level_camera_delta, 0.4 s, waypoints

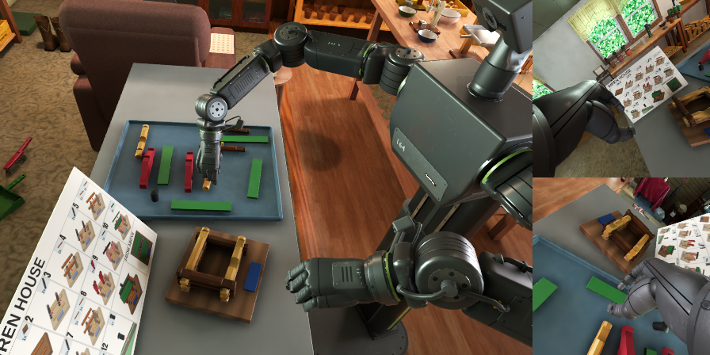R -63 750 704, 10 98 14, -9 15 -98, 15, tips 13 20 105, 13 59 105, 5 37 62, -8 34 56, -18 32 50. L 111 486 241, -25 96 14, 97 25 -1, 18, tips 13 -18 104, 13 -61 105, 5 -37 62, -8 -34 56, -18 -33 50. Base. Camera 861, 8 72 69, 99 -11 0

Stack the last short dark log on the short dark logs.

R509512667513491513501t500500500i500500500m500500500r500500499l500500500 L500500500500500500499t500499500i499500500m500500500r500500500l500500500 B500500500
